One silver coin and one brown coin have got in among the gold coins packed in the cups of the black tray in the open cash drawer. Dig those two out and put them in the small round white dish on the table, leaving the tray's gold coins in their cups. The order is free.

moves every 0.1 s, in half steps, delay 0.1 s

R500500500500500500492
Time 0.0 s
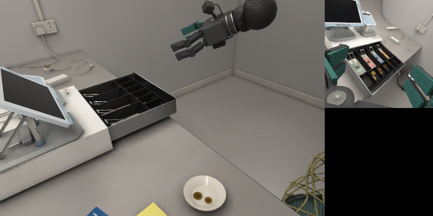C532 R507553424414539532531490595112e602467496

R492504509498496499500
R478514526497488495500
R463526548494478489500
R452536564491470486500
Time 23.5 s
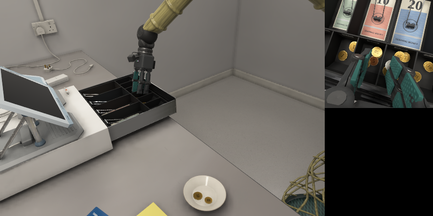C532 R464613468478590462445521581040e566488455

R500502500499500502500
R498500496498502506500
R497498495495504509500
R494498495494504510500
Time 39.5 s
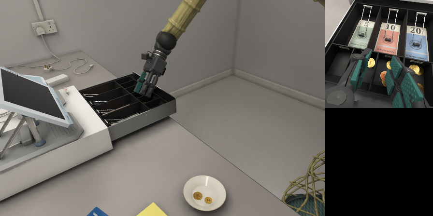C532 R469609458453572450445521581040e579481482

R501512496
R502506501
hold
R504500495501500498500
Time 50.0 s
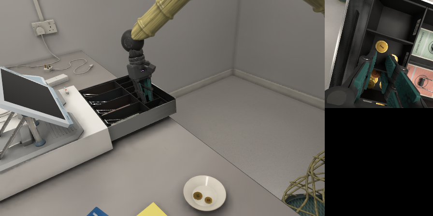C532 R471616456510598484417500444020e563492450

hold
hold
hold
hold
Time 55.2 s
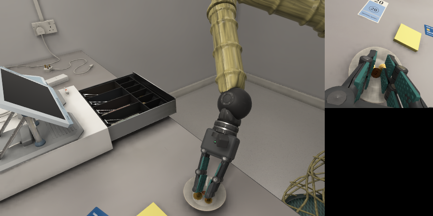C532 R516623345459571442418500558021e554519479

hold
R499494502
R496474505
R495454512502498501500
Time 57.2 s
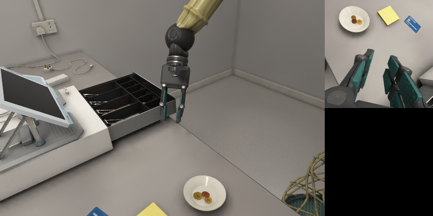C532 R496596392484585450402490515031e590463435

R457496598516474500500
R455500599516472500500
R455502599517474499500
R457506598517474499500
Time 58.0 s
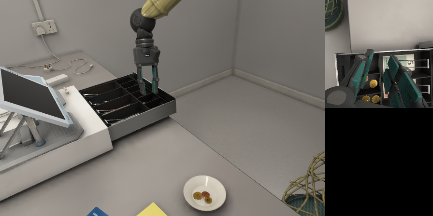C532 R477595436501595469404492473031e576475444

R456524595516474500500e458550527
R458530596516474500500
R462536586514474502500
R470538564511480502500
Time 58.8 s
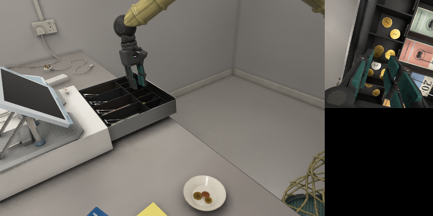C532 R463605468508599488417500445031e563493453

R501502498
hold
hold
R500508500
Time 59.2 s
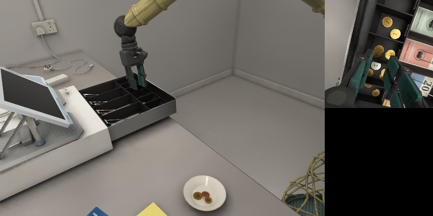C532 R463605468508599489417500444031e563493453

R502518501498500499500
R503524500
R501524498498500499500
R501522496
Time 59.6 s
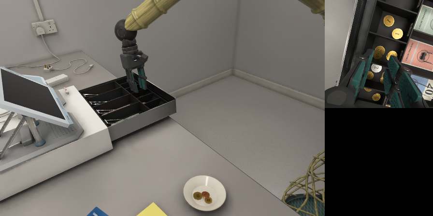C532 R463610468509599488417500444031e562494454

R501522496
R503520497
R503518497
R503516497
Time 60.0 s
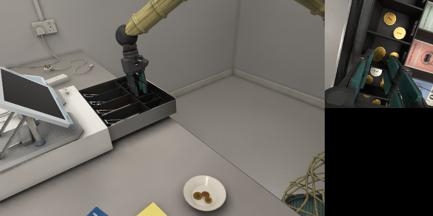C532 R463614467509599487417500445031e560497454

R503514497
R501510498
hold
hold
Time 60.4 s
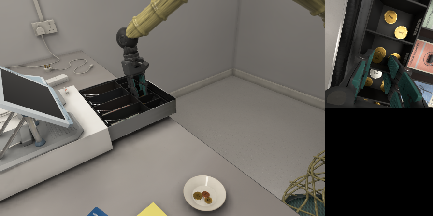C532 R463616467509599488417500445031e560498454

hold
R501502498498500499490
R501500498498500499490
R501500498500500500490
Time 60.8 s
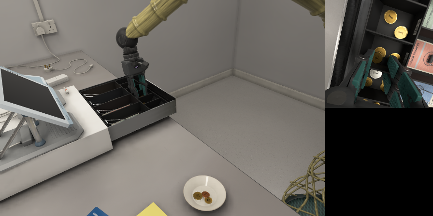C532 R463616467509599487417500445025e559498454

R501498498
hold
R501498498498500499495
hold
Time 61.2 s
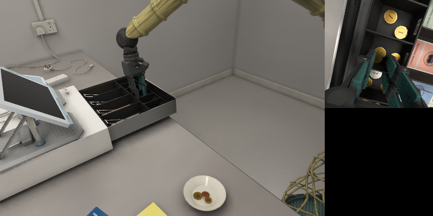C532 R463616467509599488417500445024e559498454

hold
R501492498
R500482500
R500468500
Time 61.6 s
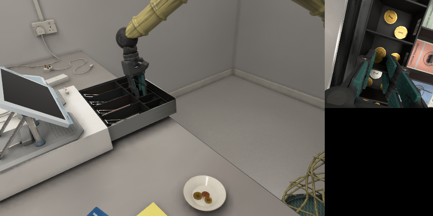C532 R463616467509599487417500445024e559498454

R500458500
R500450500
R502444494499502502500
R515452465494510500500
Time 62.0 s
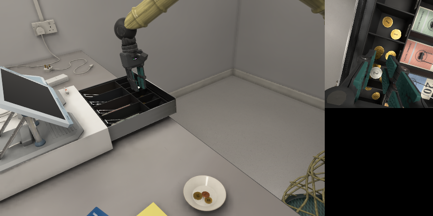C532 R463606467509599487417500445024e562494454

R530464433490518499500
R537476413487522499500
R541484405484526500500
R542490401483526501500
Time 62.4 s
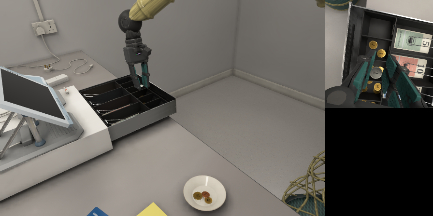C532 R470599452506597478410496457024e568484449

R542494401483526501500
R543496399484526500500
R541500405484526500500
R523500443
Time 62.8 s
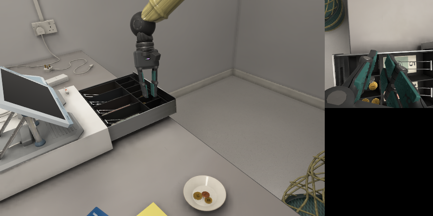C532 R479598430500594467403492477019e576475443

R506500484496504499500
hold
R500500500500500500500
hold
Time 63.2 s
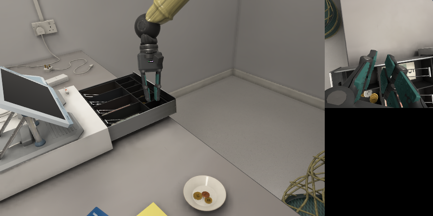C532 R481598425499593464402492482019e578473442

R500498503503496500515
R497504521508488499500
R494508537514480502500
R493512544519474503500
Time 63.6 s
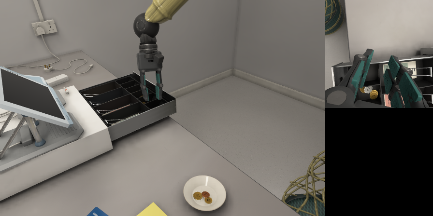C532 R481598428501595468403492475035e578474441

R493516547520472502500
R492524546521472500500
R491526543523472501500
R495524536520476502500
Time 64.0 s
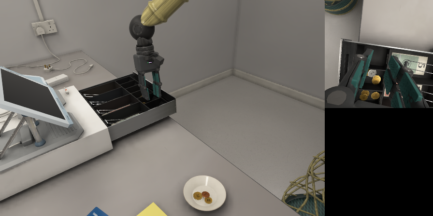C532 R479603439504598483411496454034e575477438

R497520524514482502500
R498512514507490501500
hold
hold
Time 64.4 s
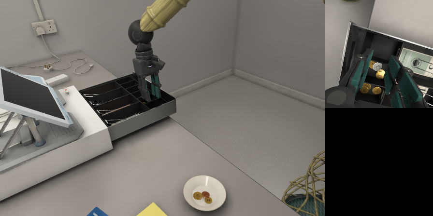C532 R478606443505600492417500445034e573480436

R501498498502500501500
hold
hold
R498508496499500502479
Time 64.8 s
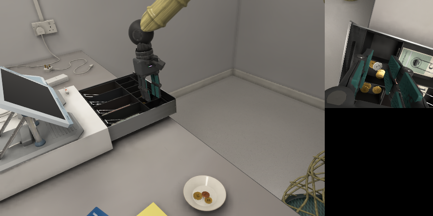C532 R478606443504600493417500444034e573479435

R495518493497500503500
R494524495496500505500
R495524496496500507500
R500522497
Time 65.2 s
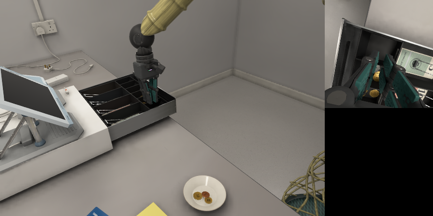C532 R477610442502600491417496444013e572481436

R501518498
R501514498
R503510500
R503506500
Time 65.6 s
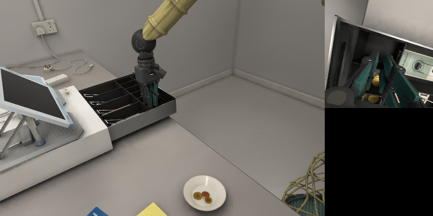C532 R477614442500600490417495444013e571482437

R502506501
hold
R502502501
R506498502
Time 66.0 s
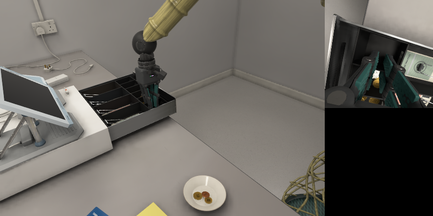C532 R478615442500599490417495444013e570482438

R509498505
hold
R503498500
R501494498501500498500
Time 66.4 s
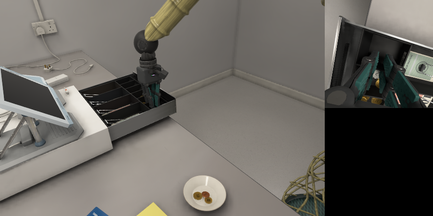C532 R479615443500599490417495444013e571482438

R502490501503500497500
R502492501
hold
hold
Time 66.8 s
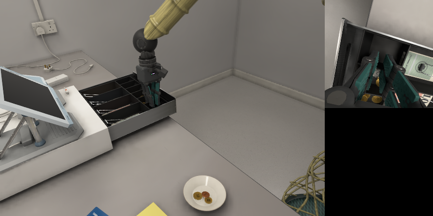C532 R479614443502600491417496444013e571481437

R502500501503500497522
R503498503507500495500
hold
hold
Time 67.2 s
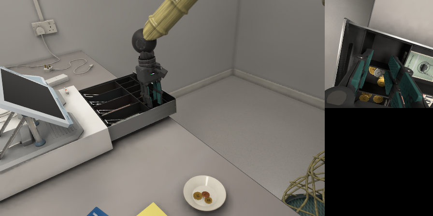C532 R479614444504600494417500444036e571482435

hold
hold
hold
hold
hold
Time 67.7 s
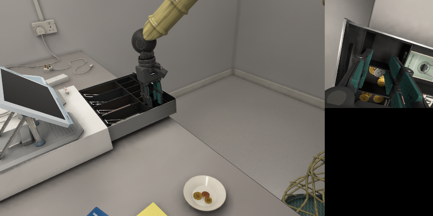C532 R479613444504600494417500444035e571482434

R495500496496500502478
R491498492493500505500
R490500494
R492500493497500503500
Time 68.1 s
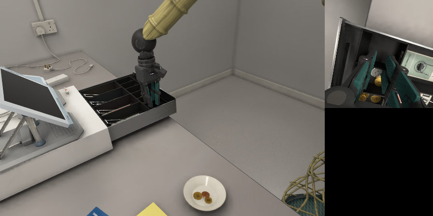C532 R478613443502600491417496444014e571482436

R495504496497500503500
R500508500
R502512501
R503510500
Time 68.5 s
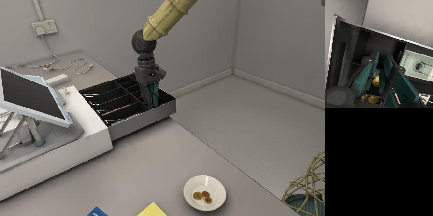C532 R477615442500599490417495444013e570482437

R503504500
hold
R500502500
hold
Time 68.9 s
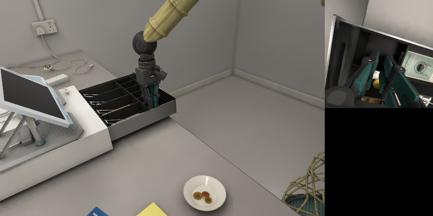C532 R478616442500599490417495444013e570483438

hold
R500504500
hold
R505504504
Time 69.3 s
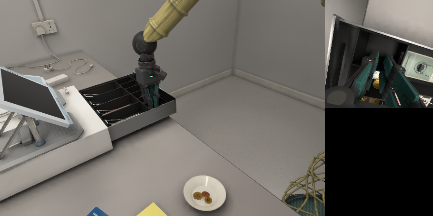C532 R478616442500600490417495444013e570483438

R509504505
hold
R503500503
R502494501500500497500
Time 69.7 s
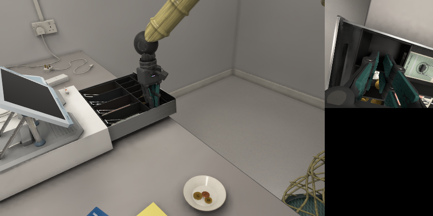C532 R479616443500600490417495444013e570482438

R502488501501500496500
hold
hold
hold
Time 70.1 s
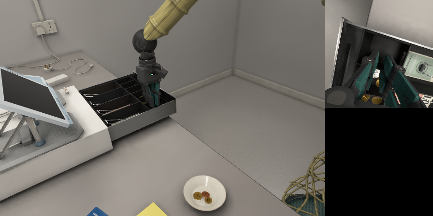C532 R479614443502600490417496444013e571482437

R500498500
R500498500503500500522
R504500501505500497500
R504500501505500497500
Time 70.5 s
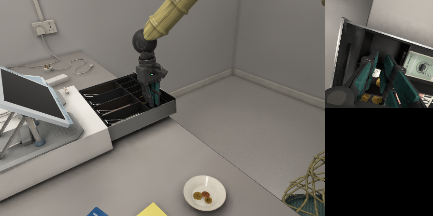C532 R479614443502600492417497444023e571482437

R502500501504500498500
hold
hold
hold
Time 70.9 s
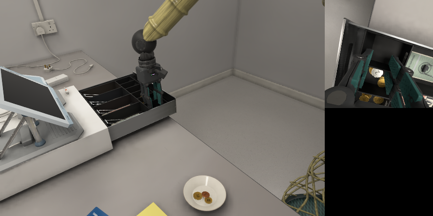C532 R480614444504600494417500444035e571482434

hold
R501506498
R501512498
R501514498
R501512498
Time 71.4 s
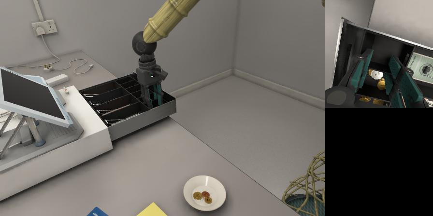C532 R480616443504600494417500444035e570483434

R501510498
hold
hold
hold
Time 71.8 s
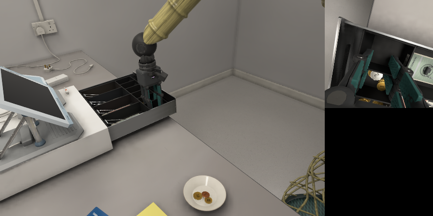C532 R479617443504600495417500444035e570484434

R502504501500500500481
R502502501
hold
hold
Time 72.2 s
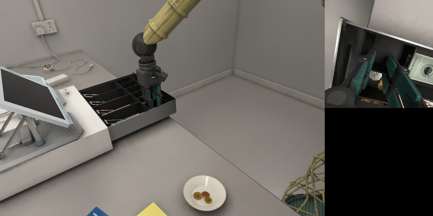C532 R480617443504600495417500444024e570484433

hold
hold
hold
hold
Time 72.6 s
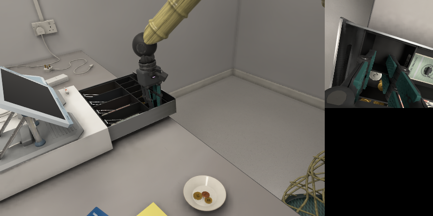C532 R480617444504600495417500444024e570483434

hold
hold
hold
hold
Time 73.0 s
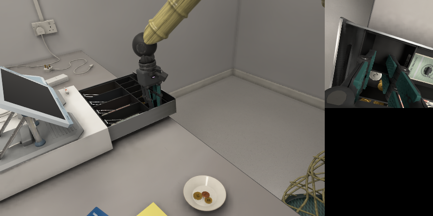C532 R480617444504600495417500444024e570483434

hold
hold
hold
hold
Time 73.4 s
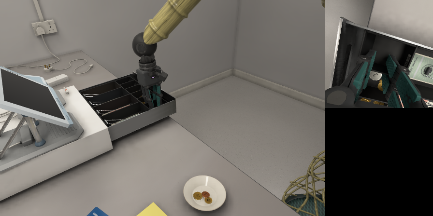C532 R480617444504600495417500444024e570483434

hold
hold
hold
hold
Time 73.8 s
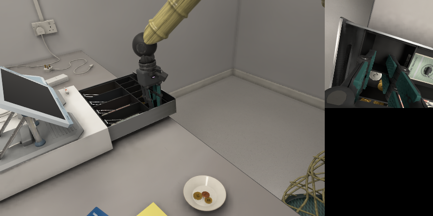C532 R480617444504600495417500444024e570483434

hold
hold
hold
hold
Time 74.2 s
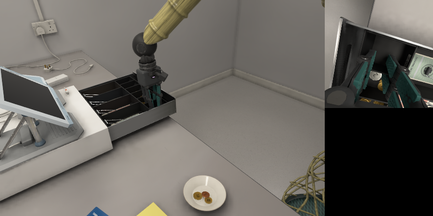C532 R480617444504600495417500444024e570483434

hold
hold
hold
hold
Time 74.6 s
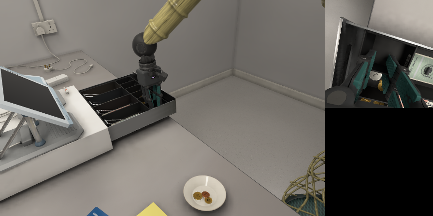C532 R480617444504600495417500444024e570483434

hold
hold
hold
hold
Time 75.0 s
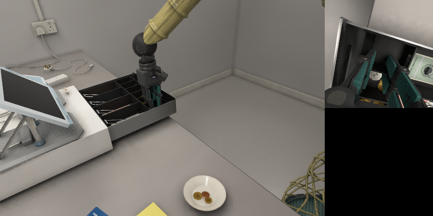C532 R480617444504600495417500444024e570483434

hold
hold
hold
hold
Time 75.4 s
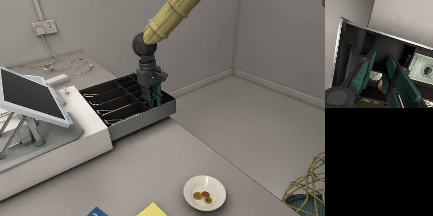C532 R480617444504600495417500444024e570483434

hold
hold
hold
hold
